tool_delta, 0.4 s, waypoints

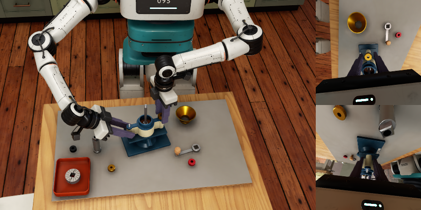R -74 1149 876, 70 66 26, -34 0 94, 36. L 50 1107 919, 0 100 1, 44 1 -90, 41. Base. Camera 1254, 2 75 66, 100 -3 0

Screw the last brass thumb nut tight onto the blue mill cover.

R502497459499503500500 L500500459500500499500 B500500500
